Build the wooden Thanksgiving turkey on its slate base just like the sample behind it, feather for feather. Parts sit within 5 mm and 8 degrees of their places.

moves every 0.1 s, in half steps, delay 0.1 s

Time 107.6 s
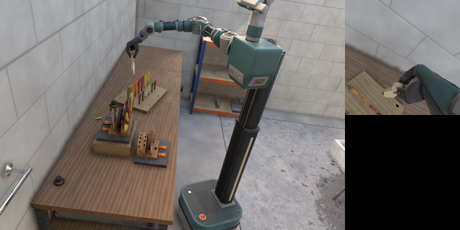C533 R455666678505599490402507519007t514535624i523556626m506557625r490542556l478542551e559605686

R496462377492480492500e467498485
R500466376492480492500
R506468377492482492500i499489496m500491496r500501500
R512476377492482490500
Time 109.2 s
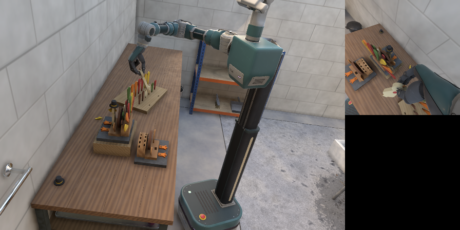C533 R480650583542591493412538471006t514535624i525556626m507558625r490543556l478542551e529608663

R586504403517490492500
R593508407522494496500
R598516413526500505500
R600524413528506518500
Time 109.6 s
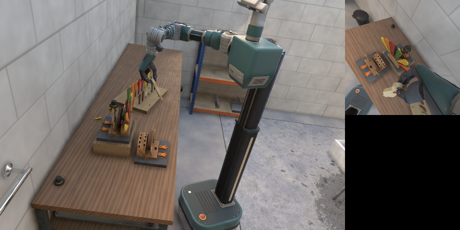C533 R497652565546589508416546472006t515535624i525556626m507558625r490543556l478542551e520609650

R591536417526514534500
R575546421517522550500
R556558424502526561500
R538568427487526565500
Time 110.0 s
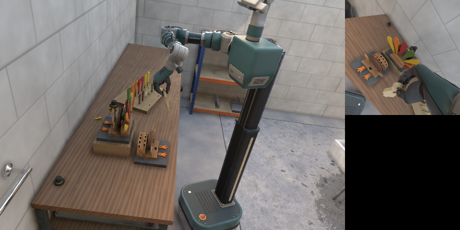C533 R512660549522596518404525488006t515535624i525556626m507558625r490543556l478542551e511610628

R525580430473522561500e486450384
R518592432465518555500
R510598441463514546500e501506403
R517610453467508530500e512574431
